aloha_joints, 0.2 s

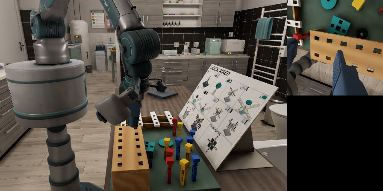R joints 76 57 80 9 60 130, 206 -548 146, 6 32 -94, -51 -80 -31, 69. Torso joints 337. Base. Camera -20 -1060 413, 43 85 -31, 89 -46 -1
[1.320, 0.996, 1.401, 0.159, 1.054, 2.270, 0.77, 0.337, 0.000, 0.000, 0.000]

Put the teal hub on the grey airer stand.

[1.194, 1.085, 1.297, -0.033, 1.013, 2.592, 0.77, 0.337, 0.000, 0.000, 0.000]
